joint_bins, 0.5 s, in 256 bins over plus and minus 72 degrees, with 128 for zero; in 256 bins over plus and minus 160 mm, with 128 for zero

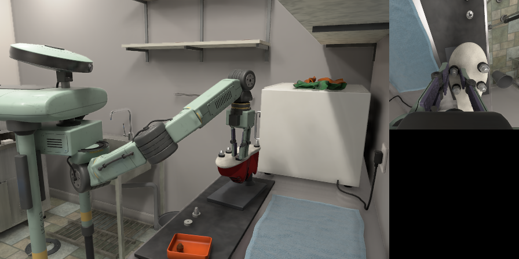R joints 31 115 -69 76 -69 115 -8, 733 102 1118, 0 0 -100, -88 48 0, 24. Torso joints 617. Base. Camera 779 -895 1406, -19 96 -21, 98 20 0

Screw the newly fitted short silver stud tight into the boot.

128 128 128 128 128 128 29 51 128 128 128 128
